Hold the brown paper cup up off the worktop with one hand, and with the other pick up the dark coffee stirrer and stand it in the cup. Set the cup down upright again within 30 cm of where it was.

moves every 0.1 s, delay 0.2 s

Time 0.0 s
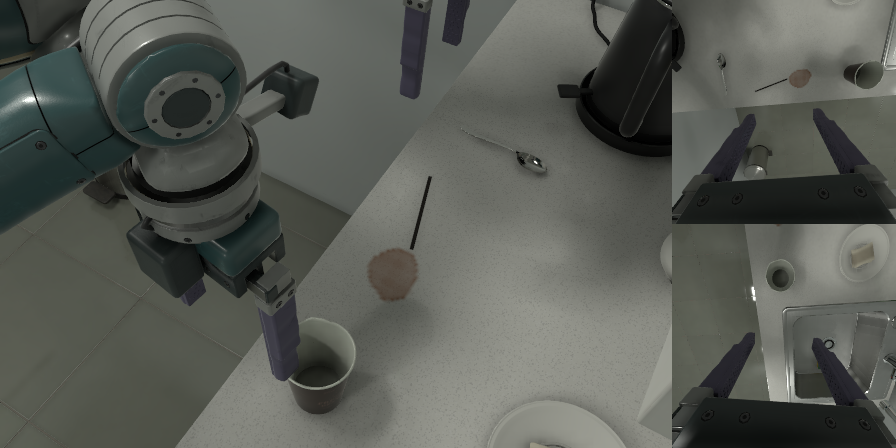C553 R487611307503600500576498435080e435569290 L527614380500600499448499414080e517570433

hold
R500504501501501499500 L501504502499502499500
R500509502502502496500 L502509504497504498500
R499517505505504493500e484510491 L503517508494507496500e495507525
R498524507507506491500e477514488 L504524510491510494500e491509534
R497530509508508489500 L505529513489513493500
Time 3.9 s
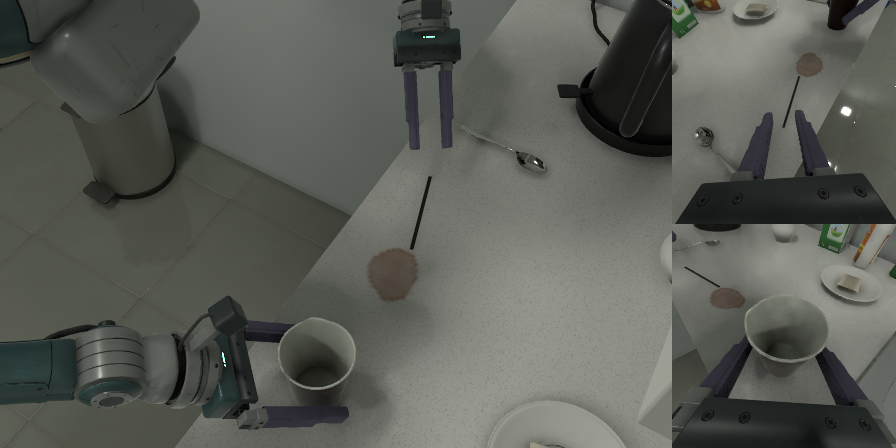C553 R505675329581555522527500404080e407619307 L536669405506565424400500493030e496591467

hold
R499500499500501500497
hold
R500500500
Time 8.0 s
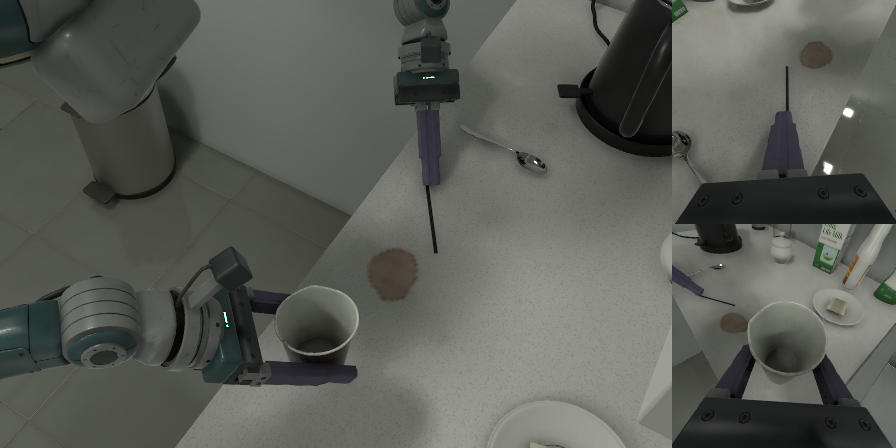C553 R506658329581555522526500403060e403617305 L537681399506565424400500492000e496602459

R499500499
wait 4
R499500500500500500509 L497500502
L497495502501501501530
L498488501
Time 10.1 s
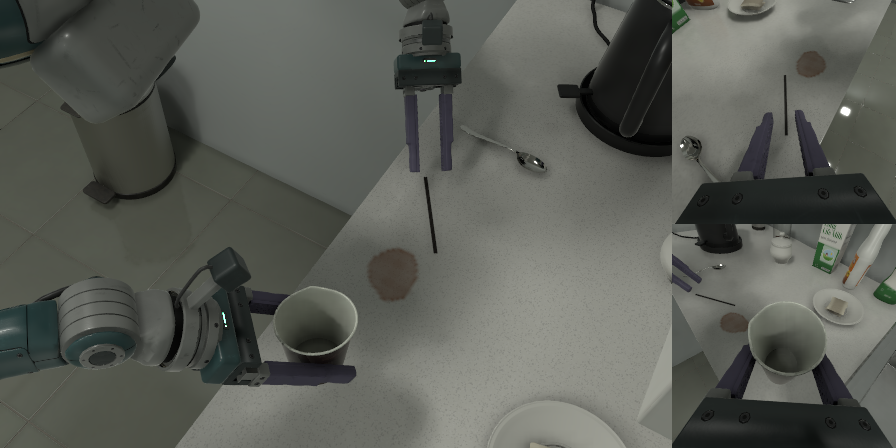C553 R506658329581555522526500403059e403617305 L536675400504565424400500495030e497598462

L500514499
L500511499
L500508500
L500505500
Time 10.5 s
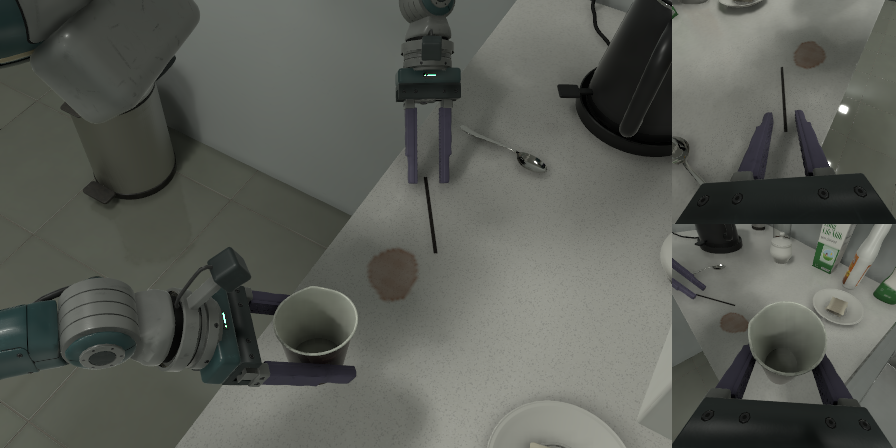C553 R506658329581555522526500403059e403617305 L536681400502565424400500497030e497603458

hold
L500504500501500500471
hold
hold
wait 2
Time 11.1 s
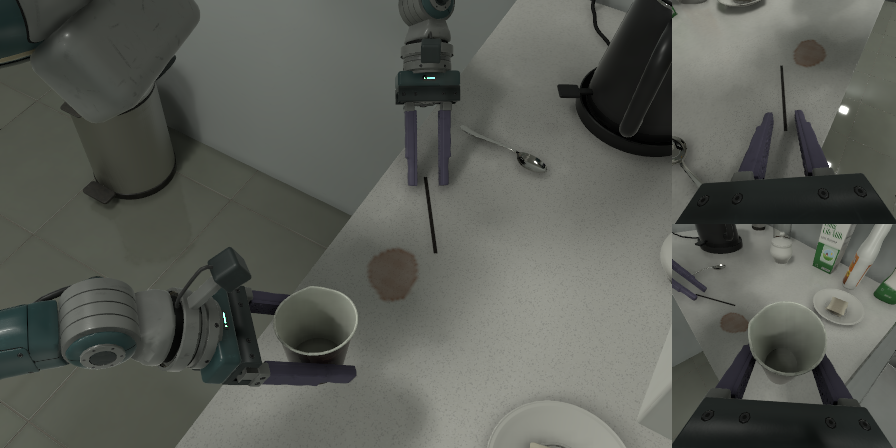C553 R506658329581555522526500403059e403617305 L536681400502565424400500498029e497603457

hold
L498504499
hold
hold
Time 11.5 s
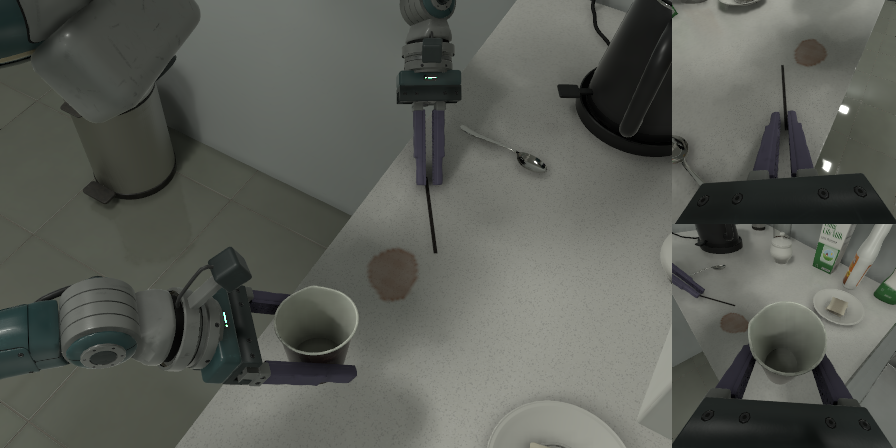C553 R506658329581555522526500403059e403617305 L536681400502565424400500498005e497603457

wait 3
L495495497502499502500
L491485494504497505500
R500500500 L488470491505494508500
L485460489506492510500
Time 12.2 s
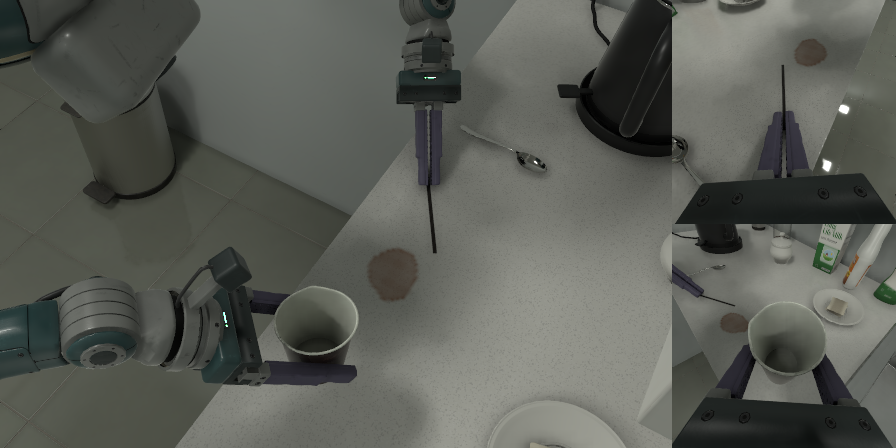C553 R506658329581555522526500403059e403617305 L535680399501566425400499497004e497600460

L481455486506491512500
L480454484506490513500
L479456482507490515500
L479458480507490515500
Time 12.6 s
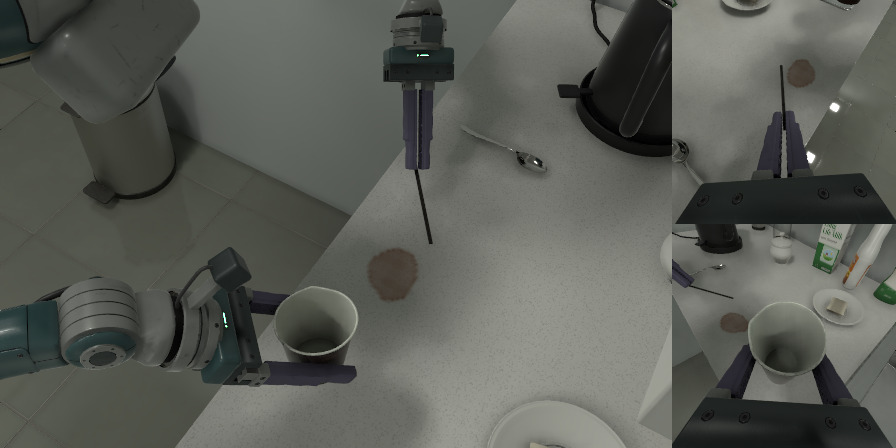C553 R506658329581555522526500403059e403617305 L529665395500573432402487485005e499584468

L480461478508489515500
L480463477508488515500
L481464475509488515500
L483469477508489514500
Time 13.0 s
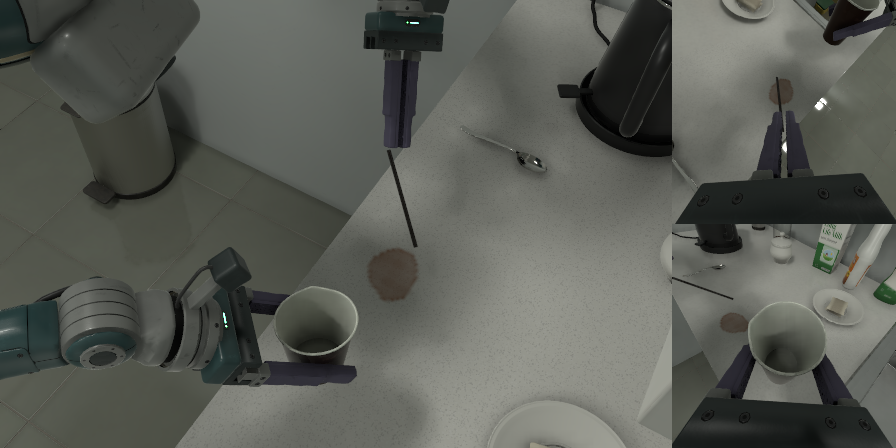C553 R506658329581555522526500403059e403617305 L520648387495580440409471469000e500578468

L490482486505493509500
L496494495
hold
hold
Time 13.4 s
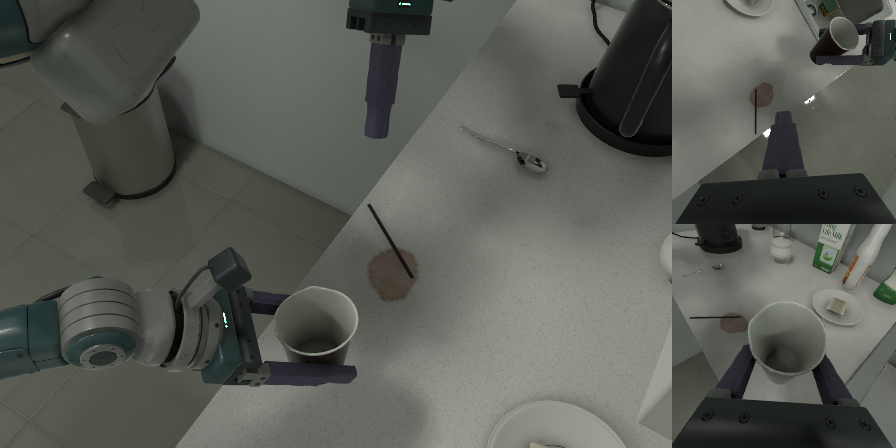C553 R506658329581555522526500403059e403617305 L515638380490584447419463455000e503578464

L500506503499500497530
L500513506497500493500
L500521509495500489500
L501526511494500486500
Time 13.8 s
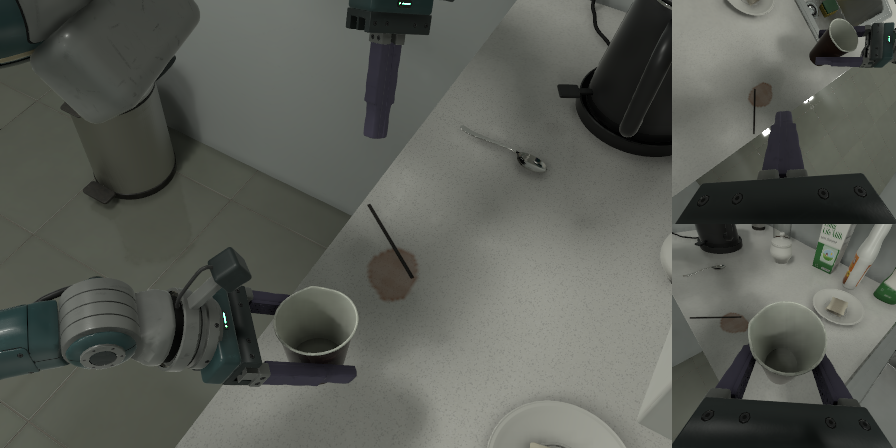C553 R506658329581555522526500403059e403617305 L515639381492584446418464456000e502578466

L501531513493499484500
L501531514493499484500
L499522511494500488500
L500513506496501492500
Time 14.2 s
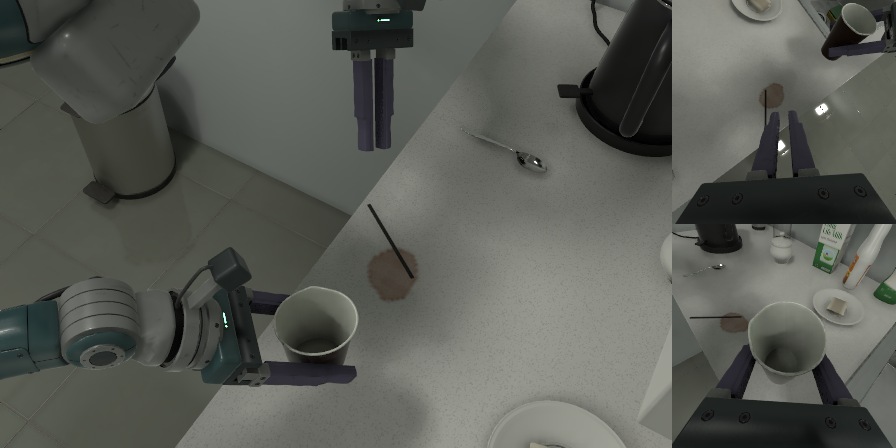C553 R506658329581555522526500403059e403617305 L515650385508578439413476458021e497579471

L500508503498501495500
L501507503499500496500
L501506503499500496500
L501506503498500496500
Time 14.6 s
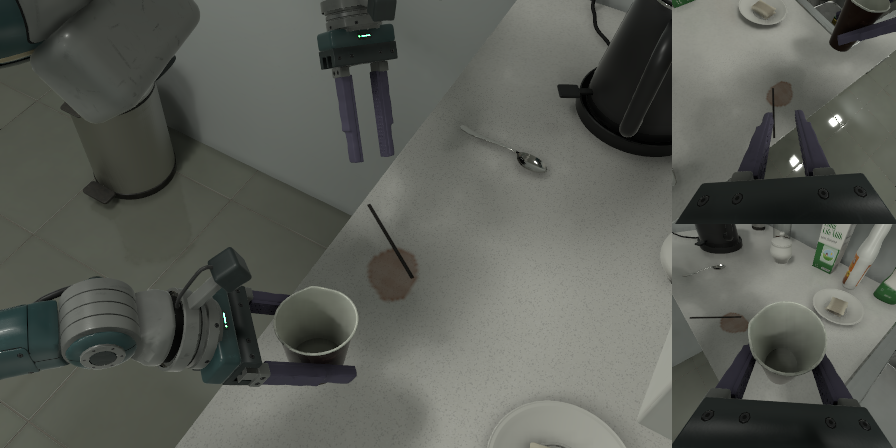C553 R506658329581555522526500403059e403617305 L515656388515574434410483460030e496580472

L499507502498500497500
L498507500498501497500e493510503
L499507501498501496500e490513504
L500508503498500496500e486515506
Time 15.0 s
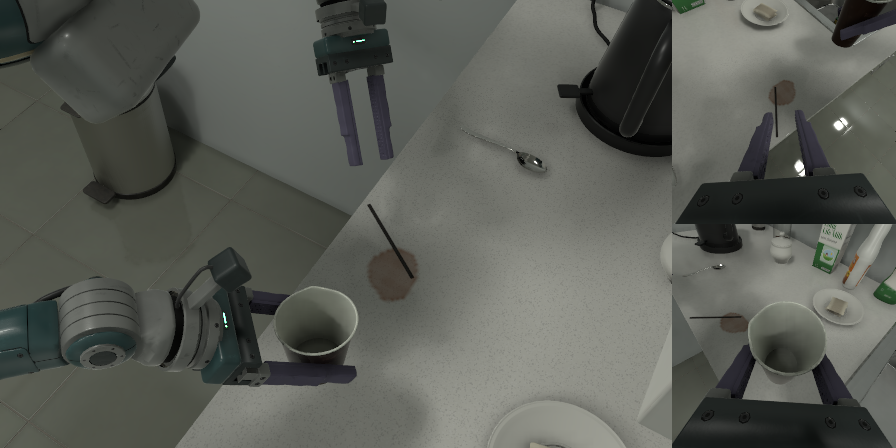C553 R506658329581555522526500403059e403617305 L515658389519571432409486460030e495582472

L500510506498499495500e482517507
L501510506498499494500e479519507
L501511507498499494500e478519506
L501511506498499494500e479517505
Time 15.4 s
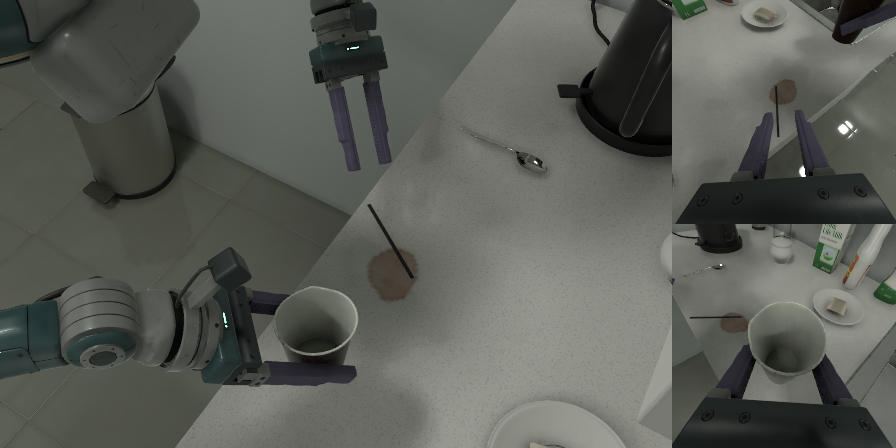C553 R506658329581555522526500403059e403617305 L515661390523568430409490461030e488588475

L500511506497500494500e480516503
L500512506497500494500
L501512506497500493500
L500509504
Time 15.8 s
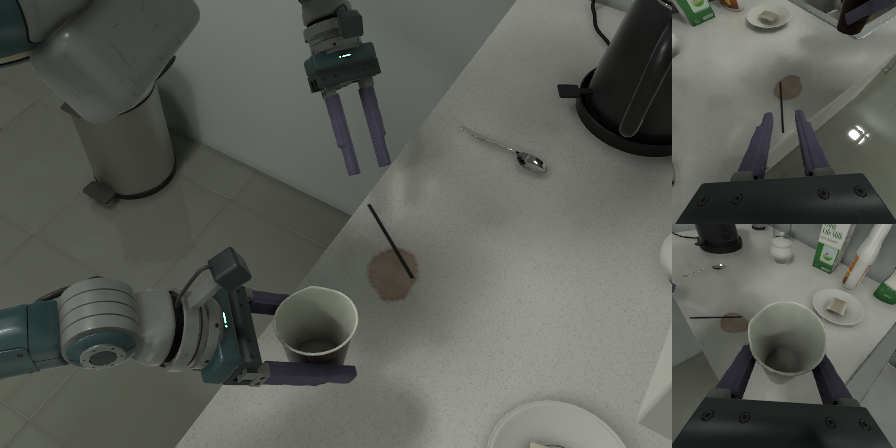C553 R506658329581555522526500403059e403617305 L515666392528563428408496461030e480595477

hold
hold
hold
L501504497501500500500
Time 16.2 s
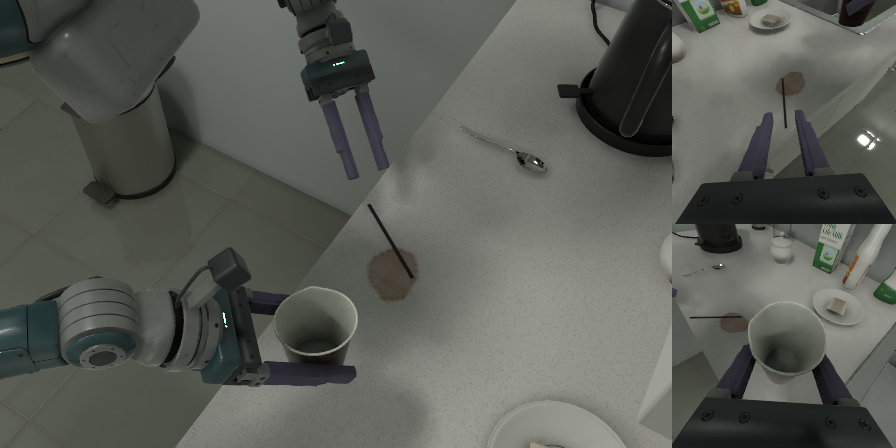C553 R506658329581555522526500403059e403617305 L515669394531560426408500461030e477597477

L503509495503500501500
L504515492504500502500
L505519491505500502500
L505521490505500502500e505516487
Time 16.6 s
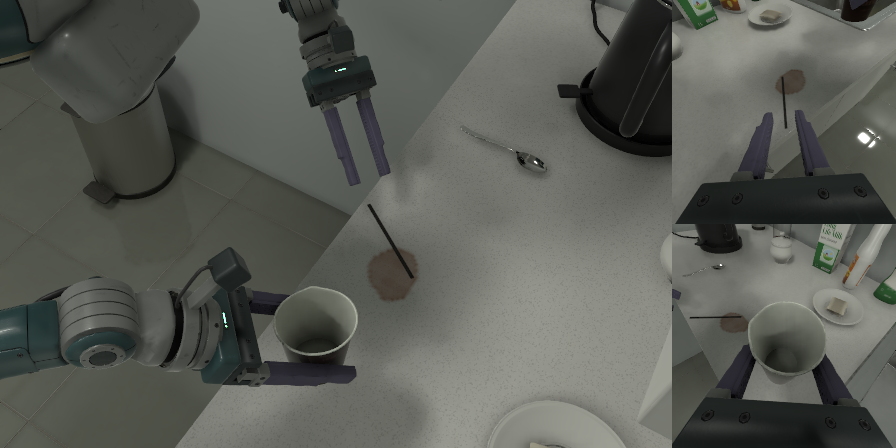C553 R506658329581555521526500403059e403617305 L516672392531563428408500461030e479600474

L504520491504500502500e503516487
L502517494503500502500e502513489
L502512497e501509493
L501508499
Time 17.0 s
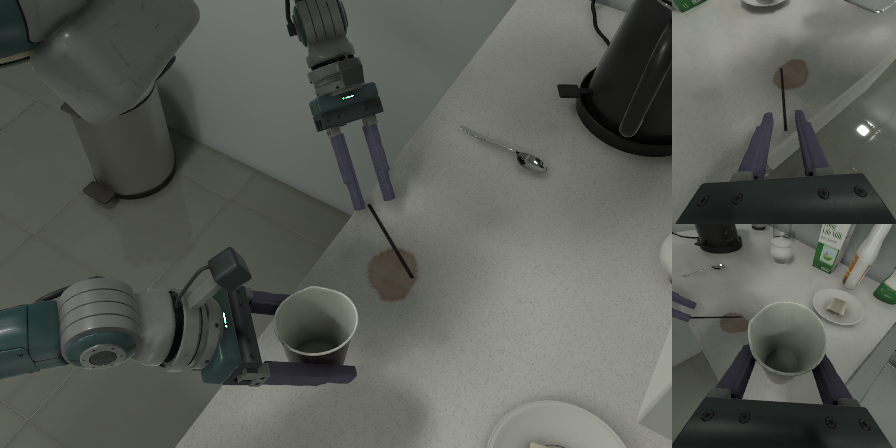C553 R506658329581555521526500403059e403617305 L518680388529567432408500461030e481606469

L500506499
hold
L500504500501500500470
hold
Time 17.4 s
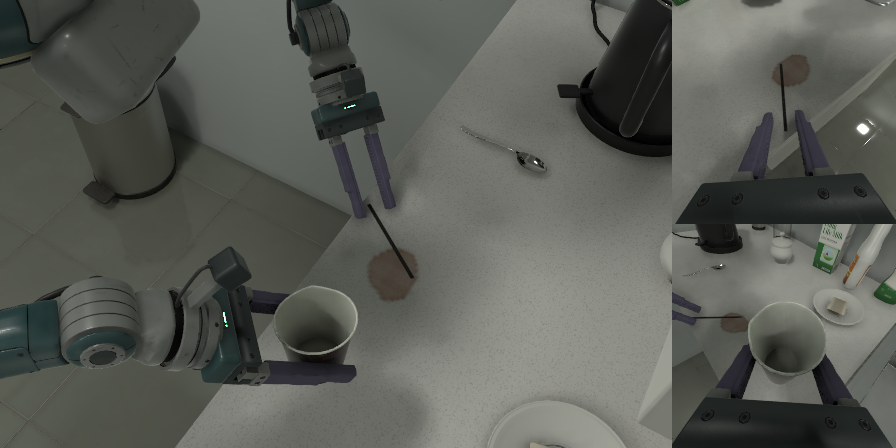C553 R506658329581555522526500403059e403617305 L518681388529567432408500461030e480607468

hold
hold
hold
hold
hold
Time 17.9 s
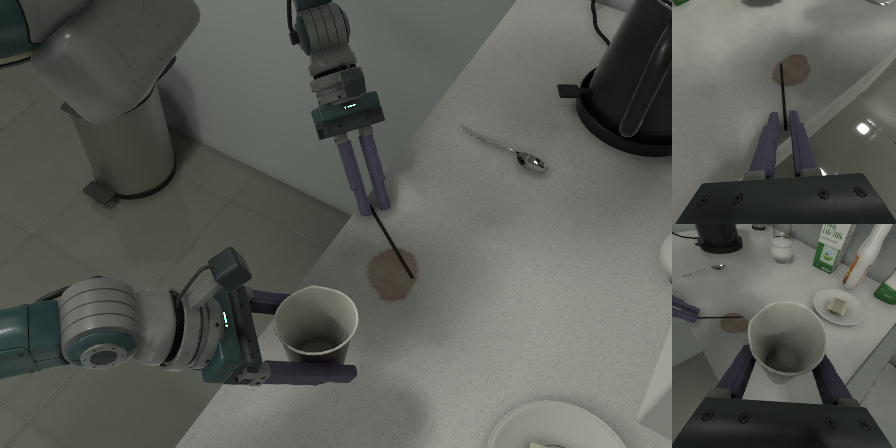C553 R506658329581555522526500403059e403617305 L518681388529567432408500461006e480607468

hold
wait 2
L501495496502499503500
L502485492502498505500e501498500
L504470487503496508500
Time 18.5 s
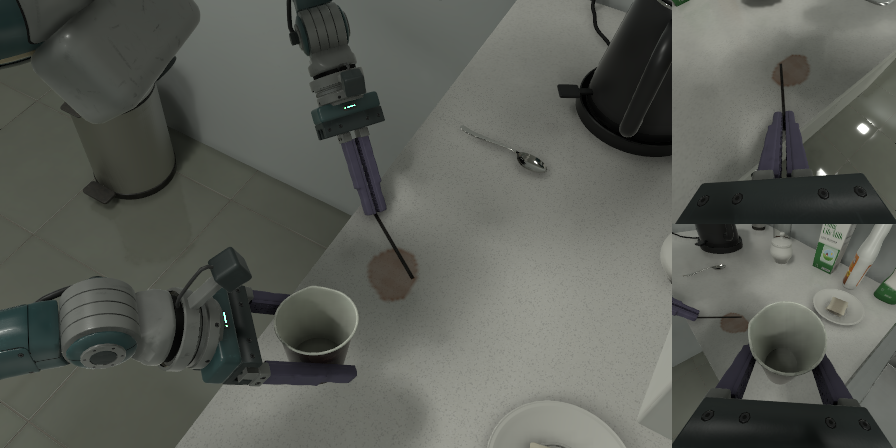C553 R506658329581555522526500403059e403617305 L518681388528568433408499460004e481607468

L503460485504495510500
L503453481504494513500
L501450479505494515500
L498451478505494516500
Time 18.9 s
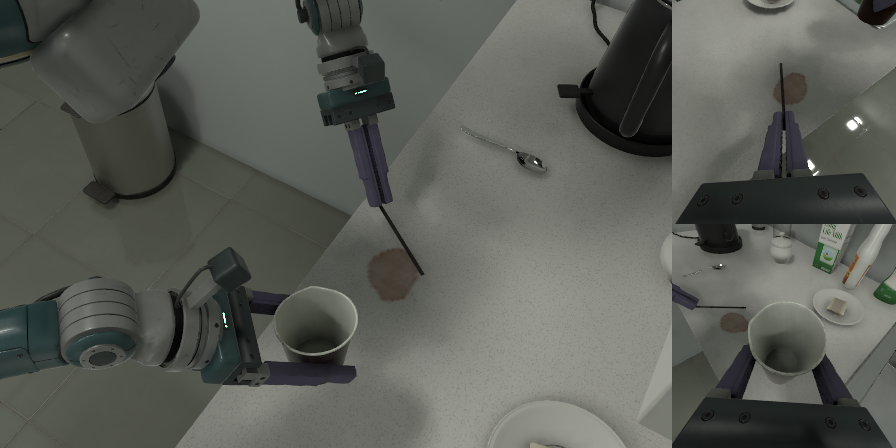C553 R506658329581555522526500403059e403617305 L519666382523575438412490454004e484605468

L495452477506493517500
L492454477506493518500e533501466
L490457477507493518500e535498460
L489461477507493518500
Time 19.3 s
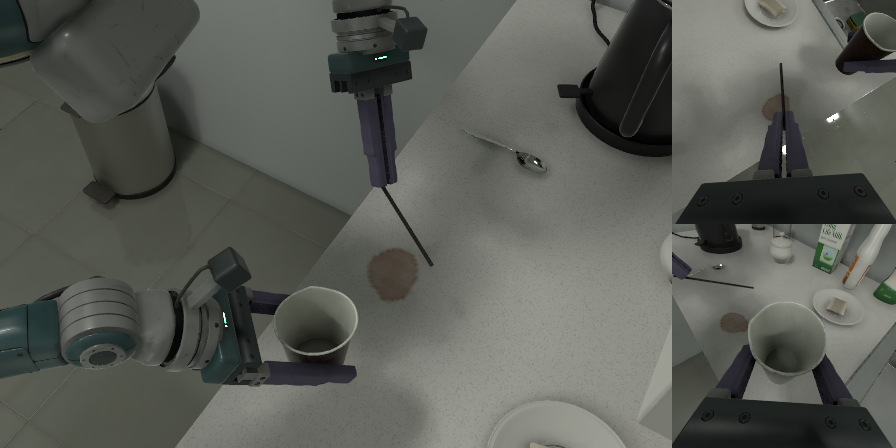C553 R506658329581555521526500403059e403617305 L517647373511584446421475445004e495606457

L488464476507492518500
L487467475507492518500
L486469475507492518500e521486454
L485473476507493518500e519479461
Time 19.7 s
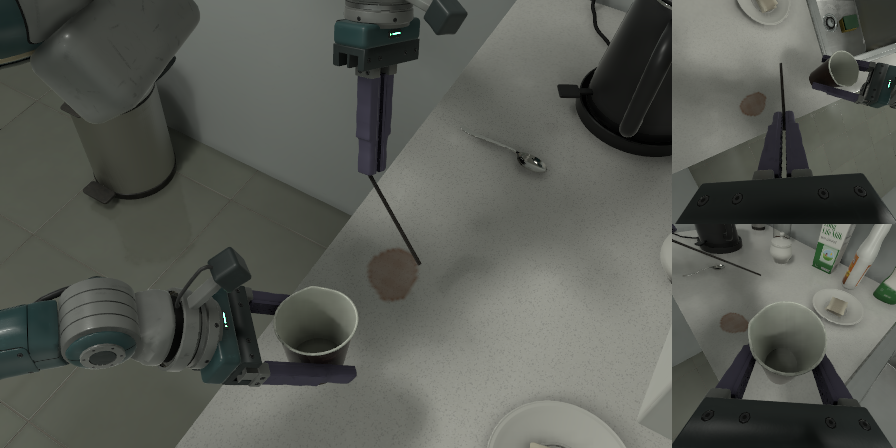C553 R506658329581555521526500403059e403617305 L512632363494589456435463434004e505604439

L485476477506493518500e517474468
L485479476506492518500e512478470
L485481475506491518500e509479471
L485484475506492518500e505482471
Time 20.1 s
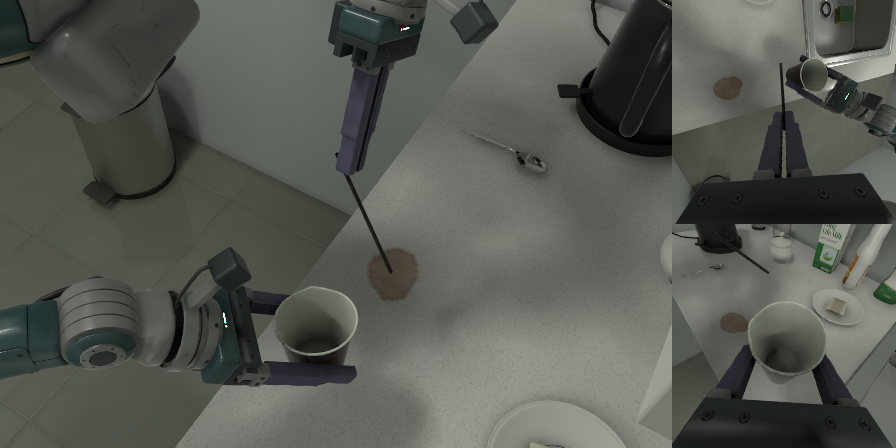C553 R506658329581555521526500403059e403617305 L506622354476590464452457424004e512595424

L486487475506492518500e502485472
L486490475506492517500e498490472
L488492477505493516500e496493474
L490494482504494513500e495497479
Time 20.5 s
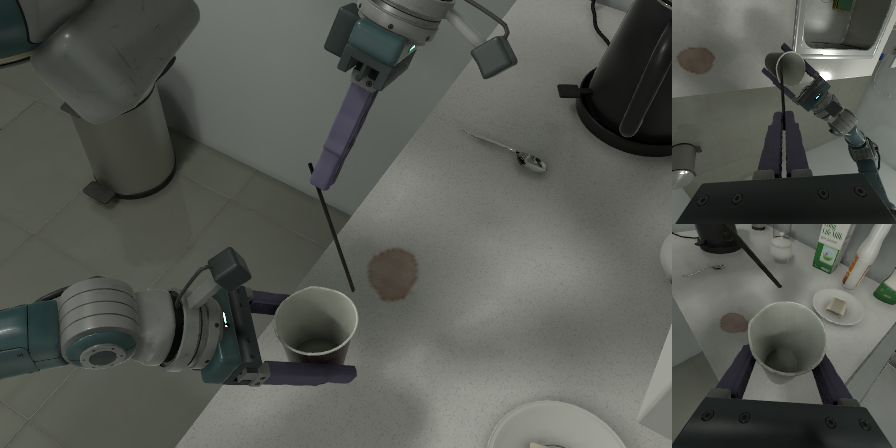C553 R506658329581555521526500403059e403617305 L500617344459586469472455415004e512589412

L493496487503496509500
L496498493502497505500
hold
hold
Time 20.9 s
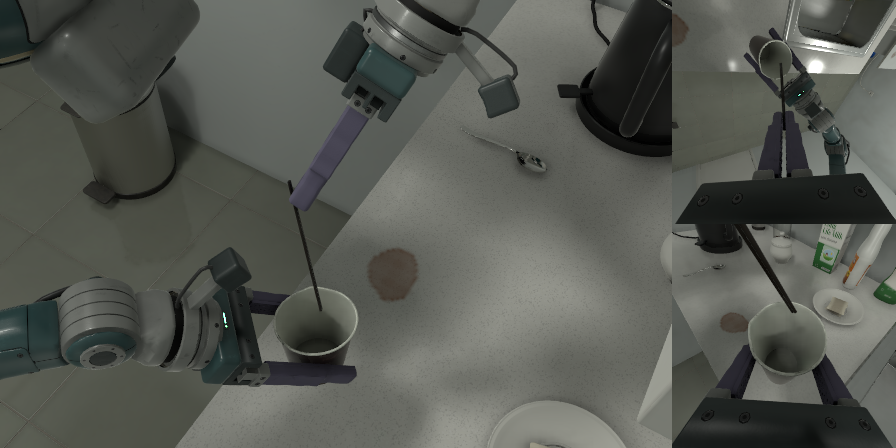C553 R506658329581555522526500403059e403617305 L496615339449581470483457411004e511588405

hold
L501507499
L501515497501500501500
L502525495503501502500
L502531494504500502500
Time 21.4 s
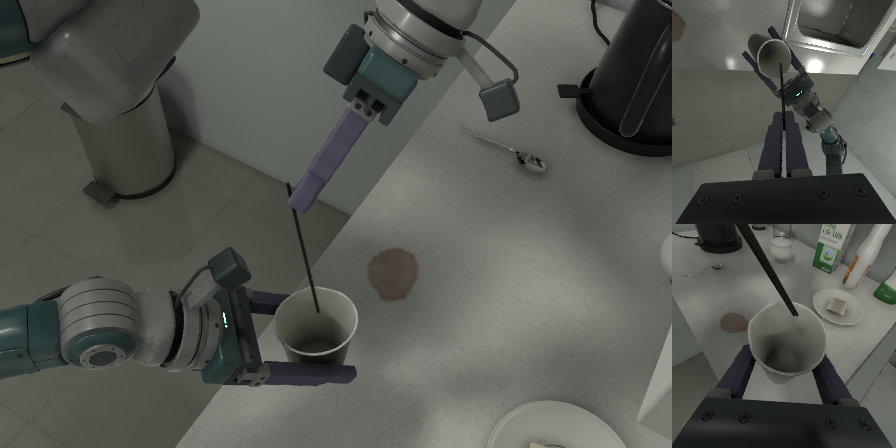C553 R506658329581555522526500403059e403617305 L496617339449580470484457411004e510589405

L503535494505500502500
L503535494504500501500
L503529495504500501500
L502525496503500501500
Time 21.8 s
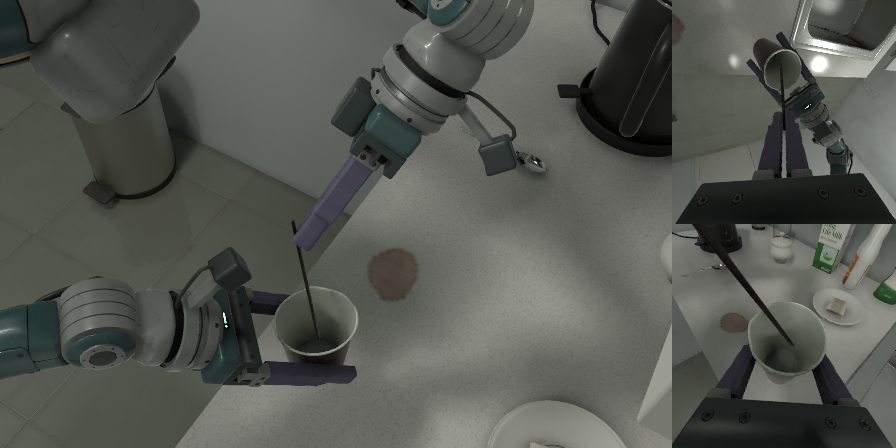C553 R506658329581555522526500403059e403617305 L497629336446580476485462409004e507591400

L502518497502500501500
L502512498501500500500
L501506498
hold
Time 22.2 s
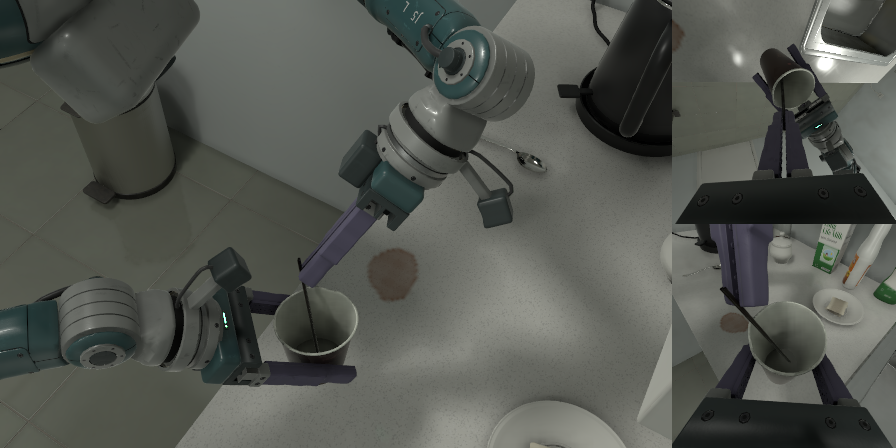C553 R506658329581555522526500403059e403617305 L498638335444580479485465408004e504591396

L500500500
hold
hold
L500500500501500501520
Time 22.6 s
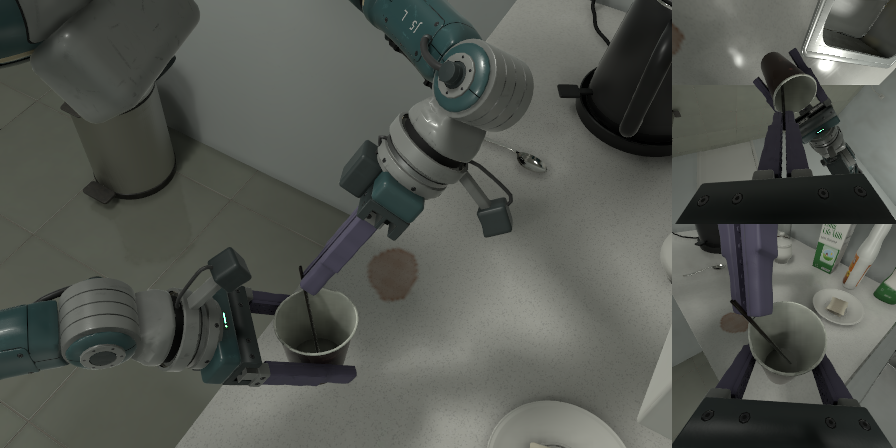C553 R506658329581555522526500403059e403617305 L498639335445581479485465407004e504591396

hold
L500500500500500500500
L500500500
hold
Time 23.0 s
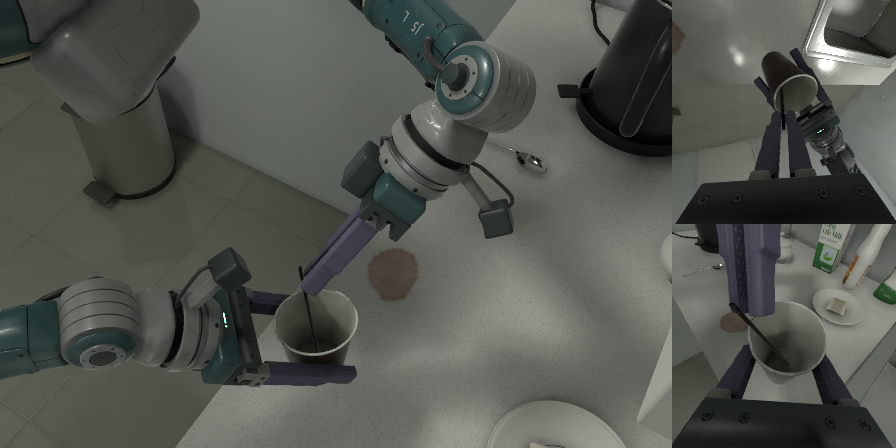C553 R506658329581555522526500403059e403617305 L498639335444580479485466407017e504591395

hold
L500498501
L501493502
L501487505
R500502500 L501482509
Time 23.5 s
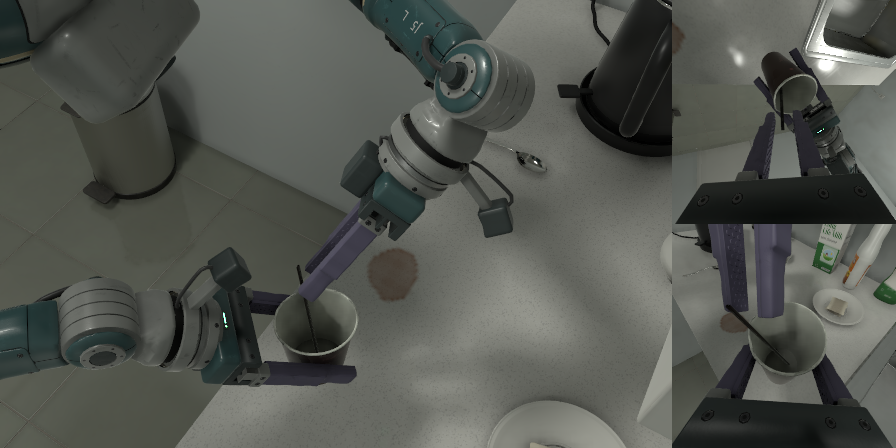C553 R506658329581555522526500403059e403617305 L498639335444580479485466407024e505591396

R500507500 L497479516499501498500
R500515500 L493479522498502497500
R500523500 L488482529496504495500
R499530499 L483487535495505494500
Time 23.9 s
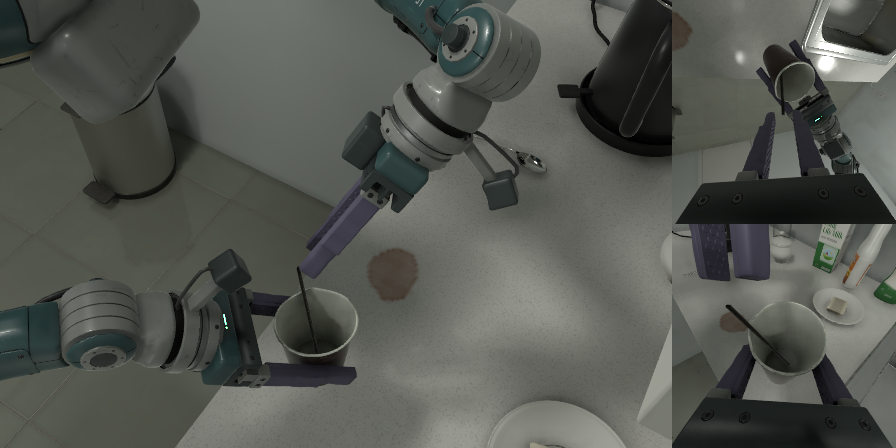C553 R506659329581555522526500403059e404618305 L498631339446581479484465408024e508591404

R499531500 L480494537494507492540
R499527499 L480500536494507491540
R500520499 L483504530494507492540
R500513499 L487505523495506494540
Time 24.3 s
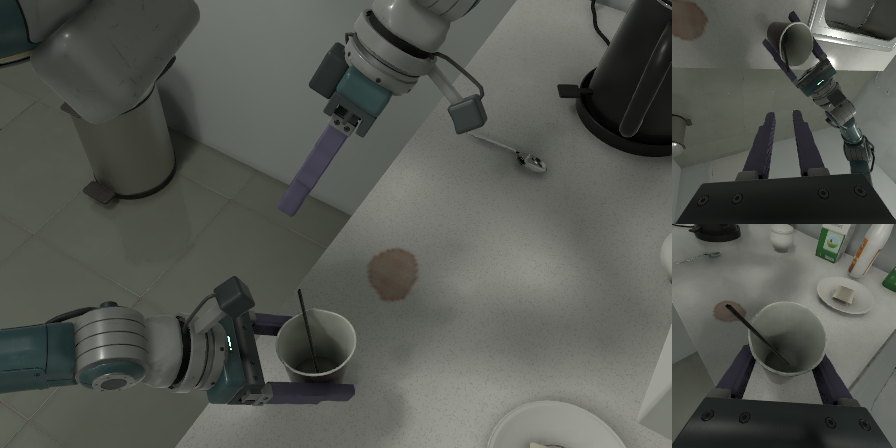C553 R506671329581555522526500403059e406619308 L492627353453585476474460412024e511596421

R500507500 L491505514497504496540
L496502506499502498540
L499501502500501500539
L500500500
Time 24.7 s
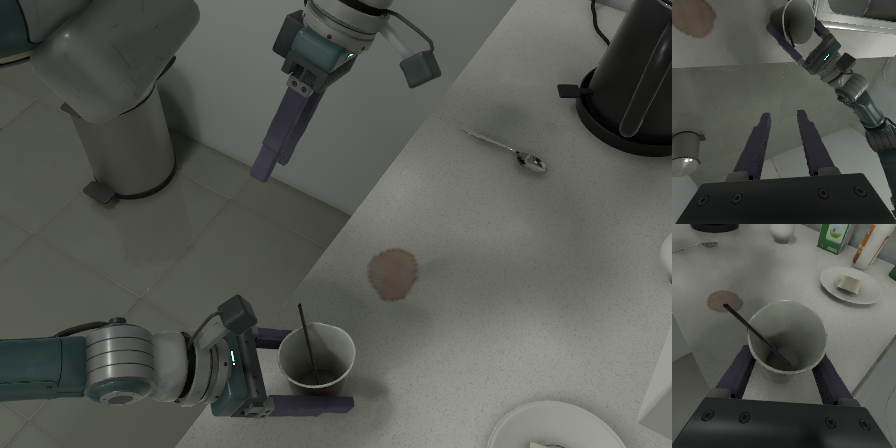C553 R506675329581555522526500403059e407620308 L488629361458587473465457416045e510598429

hold
hold
R500500500500500500509
hold
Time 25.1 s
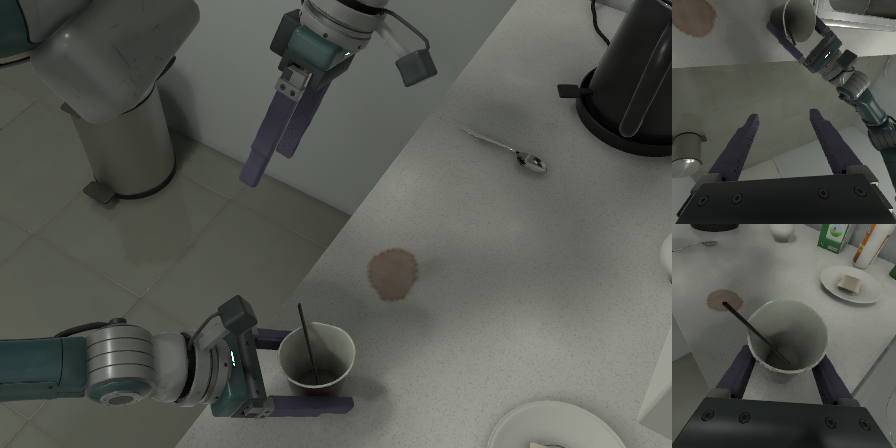C553 R505675329581555522526500403059e407620308 L487629361458587473465457417079e510598428

hold
R500500500500500500521
hold
hold
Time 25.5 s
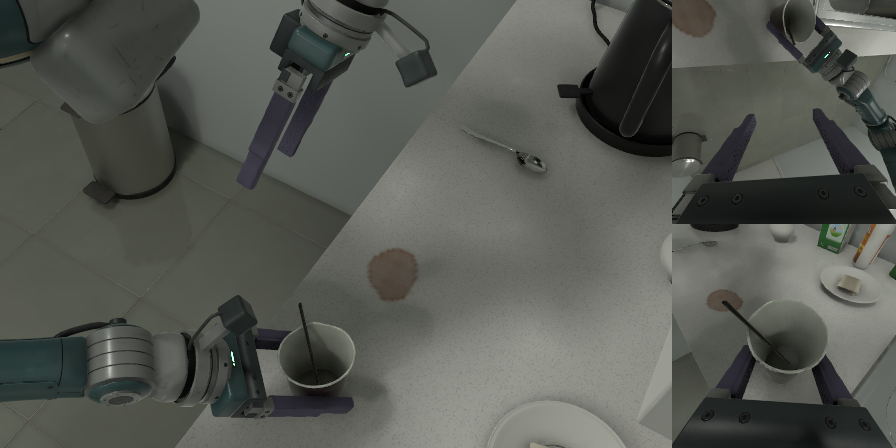C553 R505675329581555522526500403059e407620308 L487629361458587474465457417080e510598428

hold
hold
hold
hold
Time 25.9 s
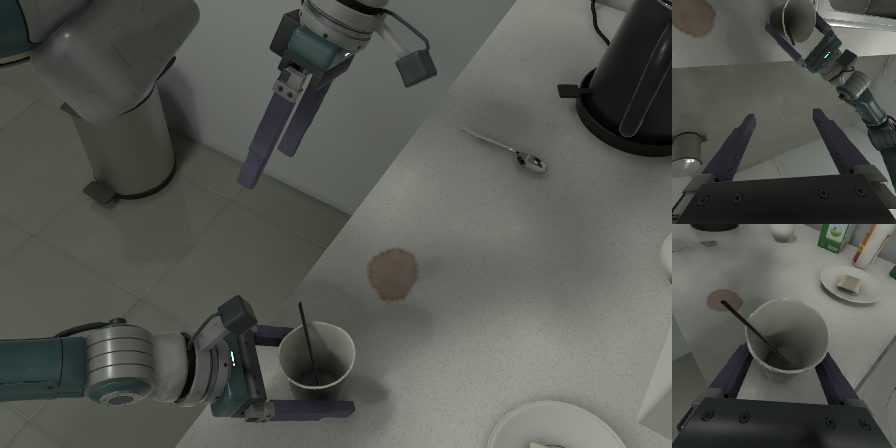C553 R505675329581555522526500403077e407620308 L487629361458587474465457417080e510598428

hold
R498500499
R493499498
R485497496
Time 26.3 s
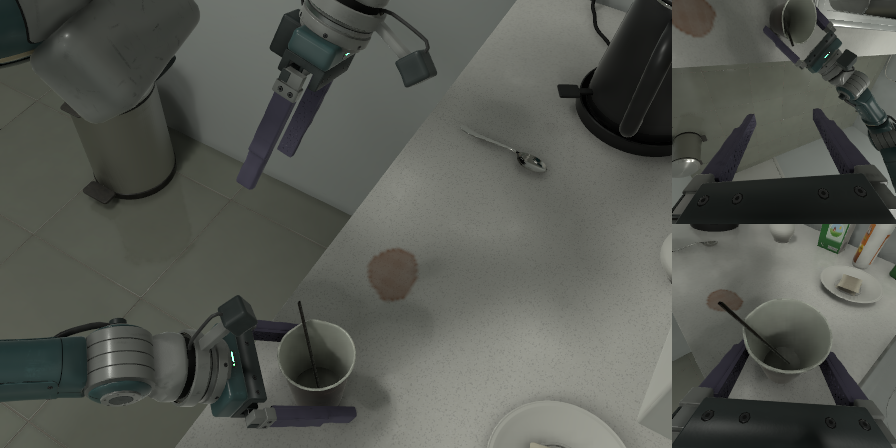C553 R505675329581555522526500403080e407620308 L487629361458587474465457417080e510598428

R476495493
R467491490
R461488488
R457485487
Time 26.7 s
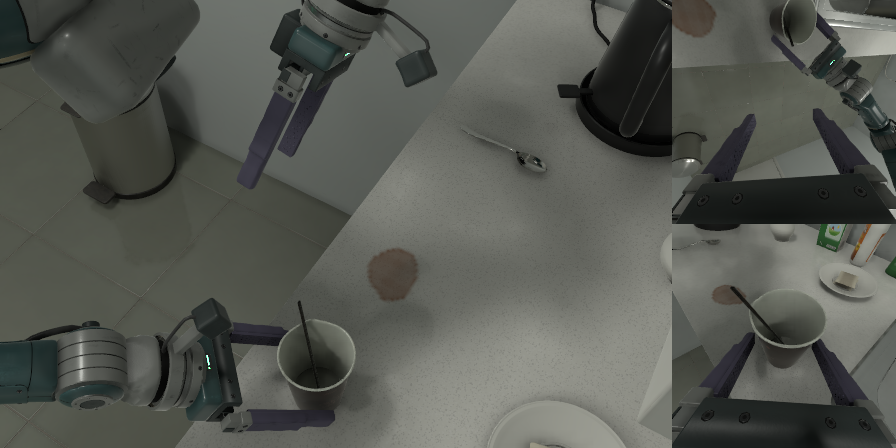C553 R497673326581555521526500403080e398617306 L487629361458587474465457417080e510598428

R456484487
R460485488
R469489491
R481493495
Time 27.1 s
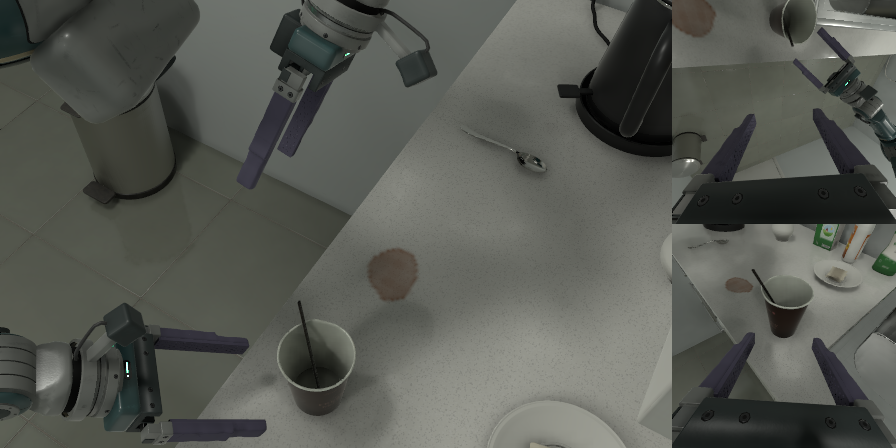C553 R479667322581555521526500403080e383608301 L487629361458587473465457417080e510598428

R491496498
hold
hold
hold
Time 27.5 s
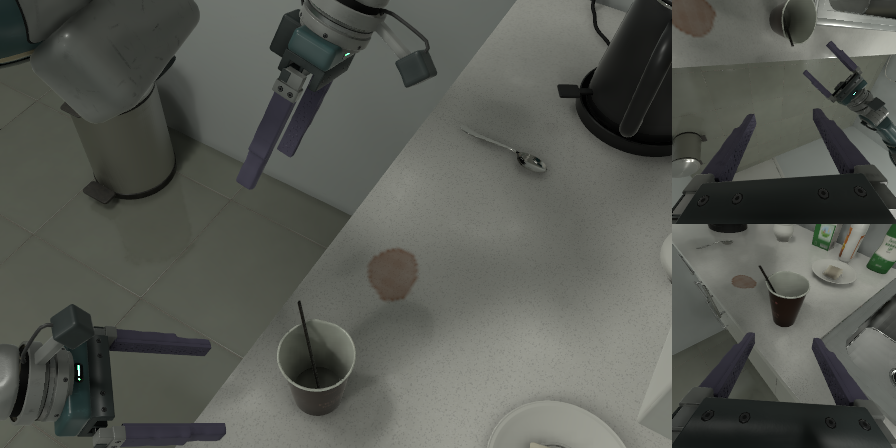C553 R474665321581555521526500403080e379604300 L487629361458587474465457417080e510598428

hold
hold
hold
hold
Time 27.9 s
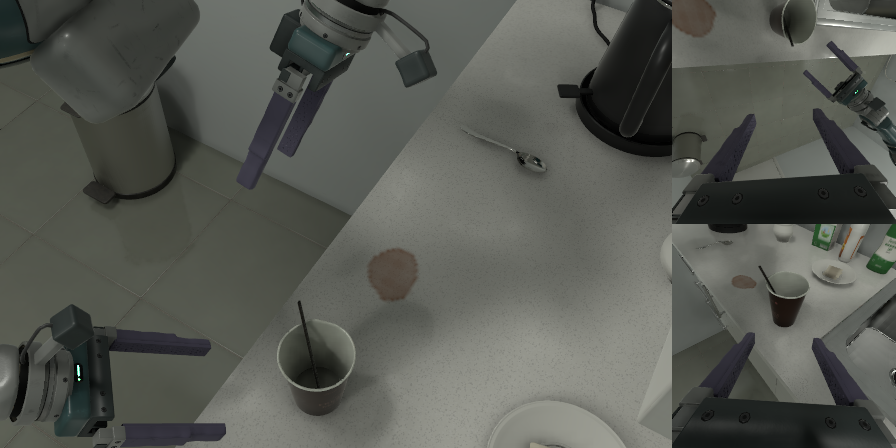C553 R474665321581555522526500403080e379604300 L487629361458587474465457417080e510598428

hold
hold
hold
